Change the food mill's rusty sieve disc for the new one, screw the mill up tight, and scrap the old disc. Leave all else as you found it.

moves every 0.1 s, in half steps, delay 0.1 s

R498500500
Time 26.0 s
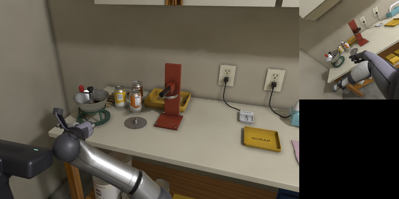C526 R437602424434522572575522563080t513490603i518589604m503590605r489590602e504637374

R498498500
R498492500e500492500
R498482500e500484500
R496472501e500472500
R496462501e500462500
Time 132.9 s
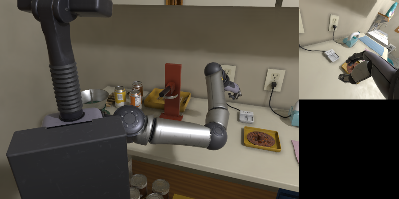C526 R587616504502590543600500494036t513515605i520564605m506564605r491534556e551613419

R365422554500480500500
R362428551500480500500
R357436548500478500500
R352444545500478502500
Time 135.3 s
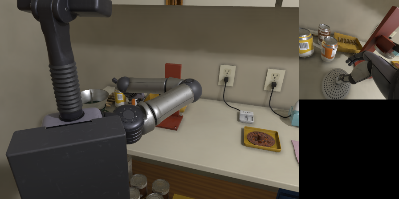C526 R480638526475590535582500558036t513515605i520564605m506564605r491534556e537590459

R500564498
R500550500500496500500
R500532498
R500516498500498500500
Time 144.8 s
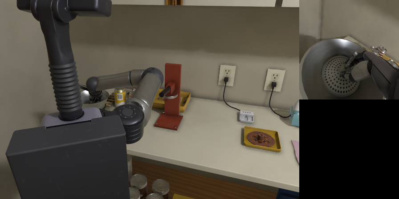C526 R424641538462592514529498596018t514523604i520555605m505554605r491537547e503586482

Rt500508499i500496499m500495499
Rt500503500i500499500m500498500
R498498499t500499500i500501500m500501500
R498498499t500498500i500502500m500502500
Rt500497500i500503500m500504500
Rt500496500i500504500m500505500
Rt499495500i500505500m500507500r500499504
hold
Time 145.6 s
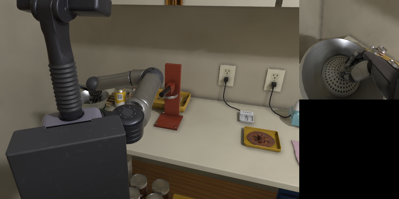C526 R424641538462592513529498596026t514520605i520559605m505558606r491537547e503586482

Rt499497500r500499504
Ri500501500r500499504
Rr500499504
Rr500499504
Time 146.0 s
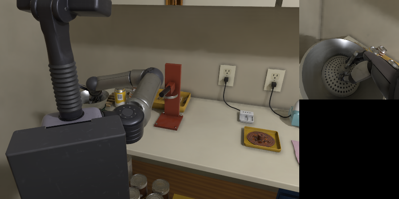C526 R424641538462592514529498596034t513516605i520563605m505563606r491535552e503586482

hold
hold
R500496498
hold
R500492498
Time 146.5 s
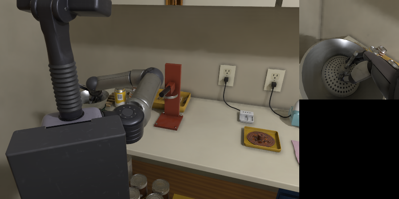C526 R424640538462592514529498596035t513516605i520563605m505563606r491534555e503586482

R497480497
R497466497
R497444497e505484495
R500428498
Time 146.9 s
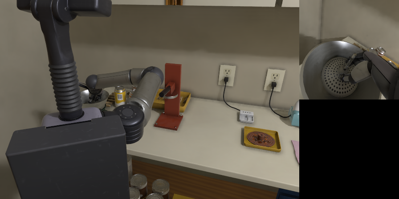C526 R424637538462592514529498596035t513516605i520563605m505563606r491534555e503585481

R500412498
R500406498
R499412496499498502500
R500426494499494504500
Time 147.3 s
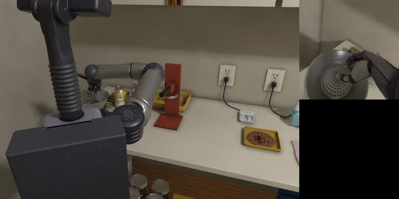C526 R424624538462592514529498596035t513516605i520563605m505563606r491534555e504581480

R512444483496490507500
R527460469494486510500e554500478
R545474450495484512500e577510469
R561486431495484514500e595522458
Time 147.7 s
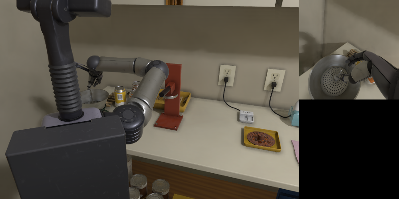C526 R425616536459591510525500597035t513516605i520563605m505563606r491534555e507577478

R575496413493484514500e609530442
R585506401493484514500
R585520394491482515500
R579534394492480516500
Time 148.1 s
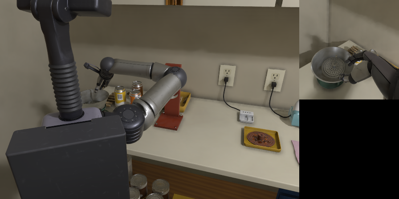C526 R436615524451587504516505599035t513515605i520563605m505563606r491534555e524581470

R563552404490478519500
R545568417490476519500
R525578436490478517500
R508580451491480515500
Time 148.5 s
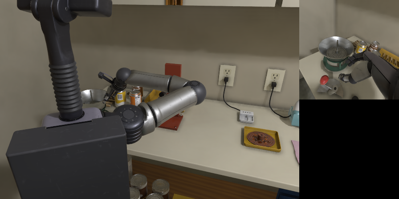C526 R448623507442581493503511599035t513515605i520563605m505563606r491534555e540590455

R496574466493484512500
R490568478494488510500
R488556484496492507500
R487544491497494505500
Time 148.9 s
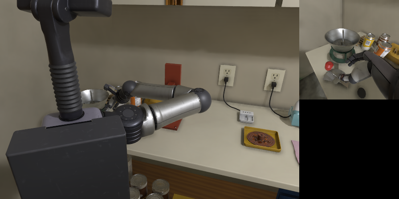C526 R448635502438577484493515599035t513515605i520563605m505563606r491534555e544595450

R490528494
hold
hold
hold
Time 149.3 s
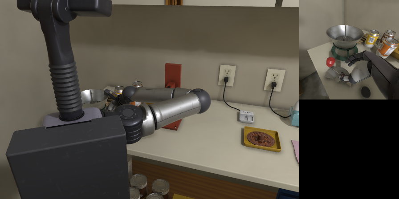C526 R447639501437576482491515598035t513515605i520563605m505563606r491534555e543596450

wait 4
R498500500
hold
hold
hold
R495514497500504500500
R492530494498506500500
R487544489
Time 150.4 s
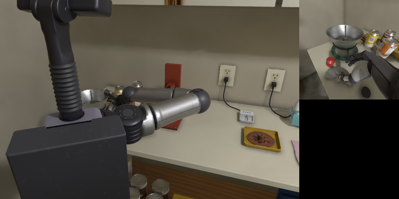C526 R447640501437576482491515598035t513515605i520563605m505563606r491534555e543596451

R485550489
R485550489500502500500
R487542491
R490528494
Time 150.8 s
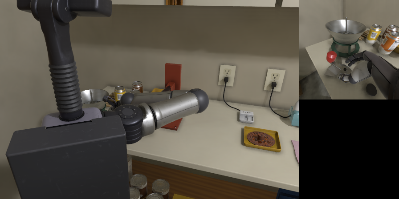C526 R445647499437575483493516598035t513515605i520563605m505563606r491534555e542597453

hold
hold
R498500499
hold
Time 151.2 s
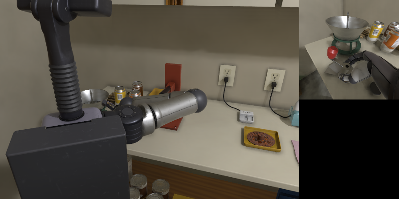C526 R444651499436575484494516598035t513515605i520563605m505563606r491534555e541598454

hold
Rt500506500i500494500m500494500
hold
Ri500494500m500494500
Rt500505500i500494500m500494500
Rt499505500i500494500m500494500
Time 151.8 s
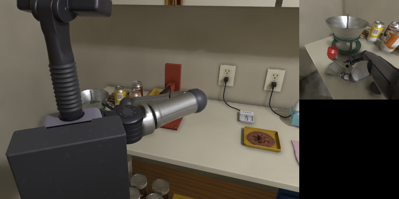C526 R444651499437575484494516598024t513521605i520557606m505557606r491534555e541598454

Ri500494500m500494500
Rt500499500m500494500
Rt501506499i499497499m500497499
Rt501514496i499495498m500496497r500500498
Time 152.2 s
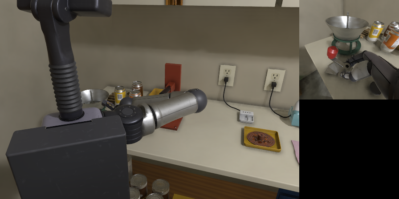C526 R444651499437576484494516598017t513522605i521552606m505551606r491534555e541598454

Rt502521493i498493497m500494496
R498492499m500493496r500500497
R498480500i498490497m500491496
R498460500500502498500r500500498
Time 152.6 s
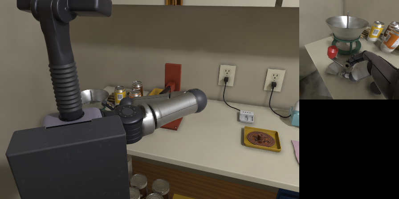C526 R444651499437576484494516598014t513525604i520552606m505552606r491534553e541598454

R498440499501504498500t501517495r500500498
R499416496503506495500t501512497i499491497m499493497r500500498
R499394496505508495500t501514496m499492497r500500498
R497374497504510493500t501516495i499490497r500501498
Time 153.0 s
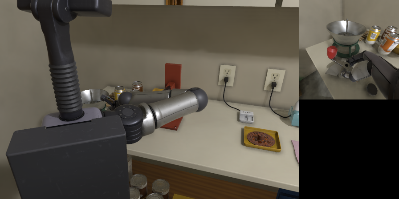C526 R444643499437576485496516599014t513525605i520552606m505552605r491534551e542596453

R497360497506512490500t502518494i498490496m500491496r500501498
R494352500506512490500r500501498e485460516
R491352506506514490500r500501498
R486364518506514490500
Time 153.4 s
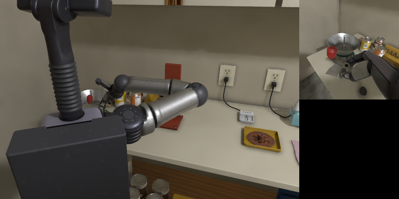C526 R444625499440579490502513599014t513525605i520552606m505551605r491535549e541590454

R476382535508514490500
R465406558507514488500
R453428584507514488500
R443452603506514490500e413454565
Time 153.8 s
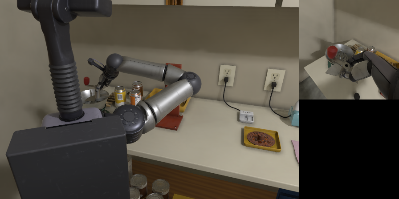C526 R442605503444583498510510599014t513525605i520552605m505551605r491536547e534581460

R438472614506512492500
R438490616506510492500
R441500611506510492500
R448510597506510492500
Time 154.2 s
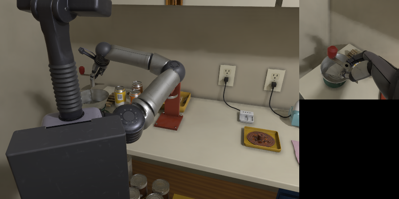C526 R432597521449586504518506598014t513525605i520552605m505551605r491536547e520574470

R454516581507510494500
R465526560507510494500
R479538538507508494500e464512521
R488542519505506497500
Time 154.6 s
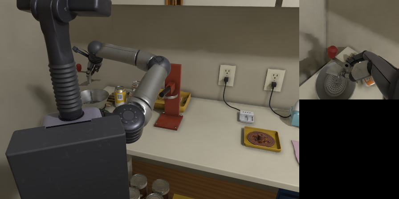C526 R426599535453588508523503597014t513525605i520552605m505551605r491536547e508572476

R496542507
R498532500502502500500
R500520498
R497508497
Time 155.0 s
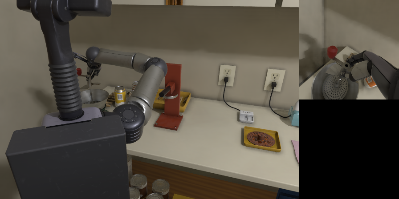C526 R424606539455588512526500597014t513525605i520552605m505551605r491536547e506575477

hold
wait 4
R499496496
hold
hold
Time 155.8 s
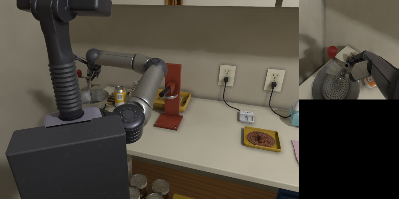C526 R424608539455588512526500597014t513525605i520552605m505551605r491536547e506575478

R499498496
R499502496502500500500
R499506496
R499510496504500501500
R499512496
R501512496504500501500
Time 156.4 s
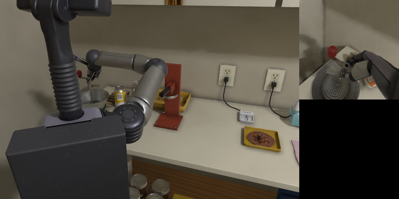C526 R424608538455588513526499597014t513525605i520552605m505551605r491536547e506575478

R499510496
R499510496504500499500
R499510496
R499510496
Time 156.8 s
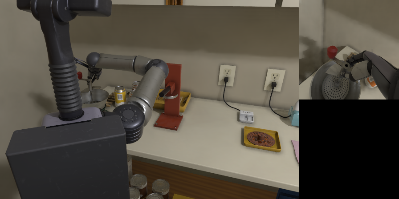C526 R424611538455588515526497597014t513525605i520552605m505551605r491536547e507576478

R499510496
R500510498
R500510498
hold
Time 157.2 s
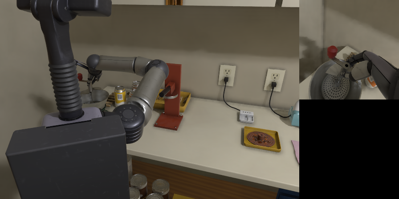C526 R424613538455588515526497596014t513525605i520552605m505551605r491536547e507577478

hold
R497498497
hold
hold
R499510496
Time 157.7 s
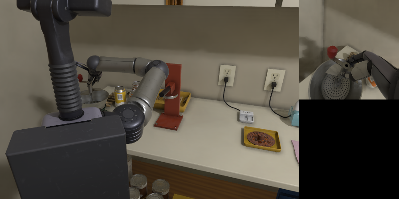C526 R424614538455588515526497596014t513525605i520552605m505551605r491536547e507577478

R499526496
R500546498
R498556499e500530508
R498558499
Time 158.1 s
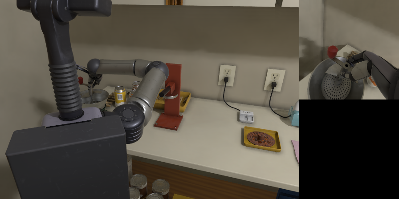C526 R424618538455588515526497596014t513525605i520552605m505551605r491536547e507578478

R499554496
R499542496
R499532496
hold
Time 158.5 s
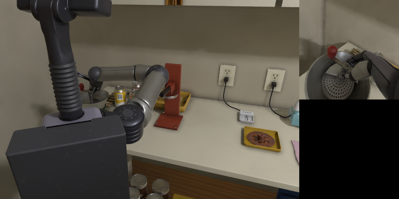C526 R424627538455588515526497596014t513525605i520552605m505551605r491536547e507583479

hold
hold
Rt501518494i499491497m500492497
R498500499
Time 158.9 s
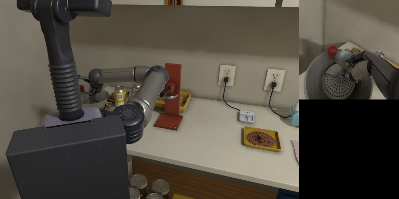C526 R424629538455588515526497596014t513525605i520552605m505551605r491536547e507583479

hold
Rt500514496i499493498m499494498
Rt500505499i499498499m500498499
Rt500499500i500501500m500501500
Rt500498500i500502500m500502500
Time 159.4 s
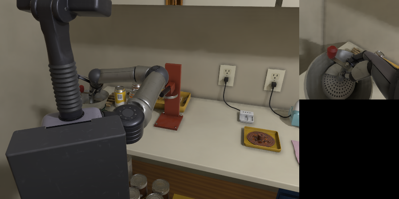C526 R424629538455588515526497596015t513524605i521553606m505552606r491536547e507583479

Rt500497500i500503500m500503500
Rt500496500i500504500m500504500
Rt500489500i499511500m500512500r500499504
Rt500492500r500498505
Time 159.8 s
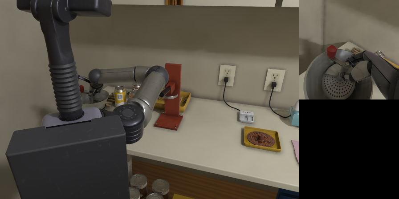C526 R424629538455588515526497596024t513520605i521557606m505556606r491536547e507584479

Rr500498506
Rr500499504
Rr500500503
hold
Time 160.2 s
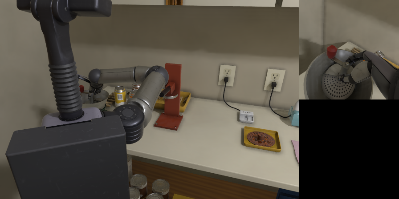C526 R424629538455588515526497596039t512513605i520565606m505566606r491534554e507584479

hold
R499496496r500500501
hold
R500494498
R498492499
R498480499
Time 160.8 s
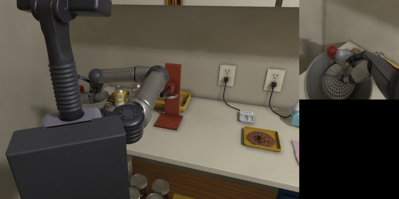C526 R424629538455588515526497596040t512513605i520565606m505566606r491534555e507583479

R498466499
R498450499
R499438496
R502440493497502495500
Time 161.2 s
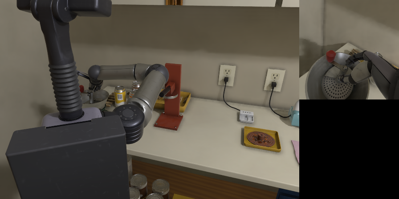C526 R424623538455588515526497596040t512513605i520565606m505566606r491534555e507582479

R509450485495504489500
R522466474492506485500
R539480459492508483500
R560494442492508483500e542490477
